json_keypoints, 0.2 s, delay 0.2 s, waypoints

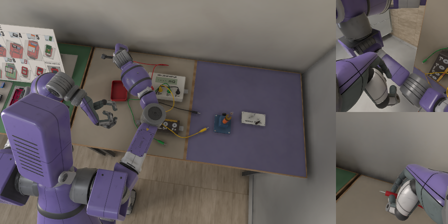R 736 -8 43, 2 43 -90, 100 -1 2, 1, tips 18 35 106, 19 56 108, 7 45 66, -10 42 58. L 365 -151 259, 27 -91 -32, 91 14 38, 10, tips 18 -29 107, 18 -65 108, 7 -43 74, -10 -40 66. Base. Camera 121 -371 1068, 33 4 -94, 14 -99 1
{"right": {"points": [734.0, -59.8, 151.4, 725.9, -7.6, 43.1, 746.7, -7.8, 43.5], "thumb": [17.7, 34.5, 105.9], "index": [18.6, 56.0, 108.3], "middle": [6.5, 44.7, 65.5], "ring": [-9.7, 41.9, 58.3]}, "left": {"points": [333.0, -41.3, 297.3, 379.2, -148.4, 265.2, 351.4, -152.6, 253.5], "thumb": [17.8, -28.6, 106.6], "index": [17.5, -64.8, 107.6], "middle": [6.6, -43.3, 74.0], "ring": [-10.3, -39.9, 65.8]}, "base": [0.0, 0.0, 0.000]}

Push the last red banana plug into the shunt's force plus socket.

{"right": {"points": [662.8, -100.6, 195.1, 671.1, -74.2, 77.9, 691.3, -69.4, 82.3], "thumb": [19.0, 46.6, 100.5], "index": [20.9, 44.3, 101.9], "middle": [6.6, 44.7, 64.0], "ring": [-10.5, 43.3, 56.0]}, "left": {"points": [332.7, -41.5, 296.8, 379.2, -148.6, 265.4, 350.8, -152.9, 253.4], "thumb": [17.8, -27.9, 106.7], "index": [17.2, -65.0, 107.9], "middle": [6.5, -43.4, 74.0], "ring": [-10.3, -39.9, 65.9]}, "base": [-0.3, -0.3, 0.001]}
